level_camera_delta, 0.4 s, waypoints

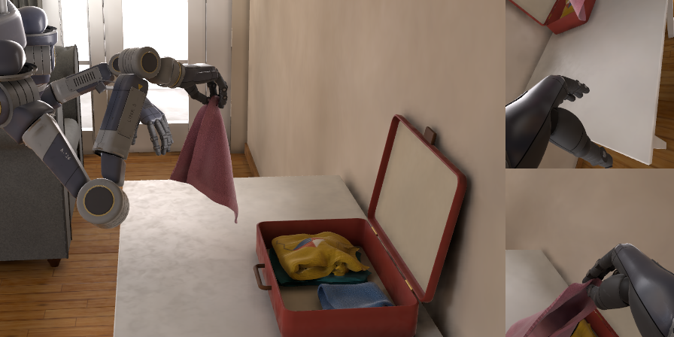R -85 500 1755, 37 87 32, 65 -49 58, 0, tips 8 48 121, 18 56 125, 4 62 127, -12 52 122, -27 53 109. L -287 736 2131, 0 100 0, -74 0 67, 96, tips 15 13 123, 21 -106 124, 4 -107 125, -13 -107 121, -28 -104 102. Base. Camera 858, 1 35 94, 100 -2 0

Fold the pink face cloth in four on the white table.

R507501521500498499500t512526485i502480491m501485493r500499499l500500500 L500500500500500500500i500500500m500499500l501500500 B500500500
